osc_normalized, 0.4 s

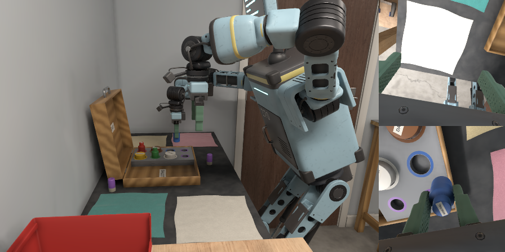R 495 -231 911, 0 0 -100, -1 -100 0, 32. L 446 288 1121, 0 0 -100, 0 -100 0, 110. Base. Camera 526 1061 1332, -7 -96 -28, -100 7 0

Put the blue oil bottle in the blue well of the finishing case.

[0.177, 0.170, -0.107, 0.000, 0.000, 0.000, 0.49, 0.000, 0.000, 0.000, 0.000, 0.000, 0.000, -1.00, 0.000, 0.000, 0.000]
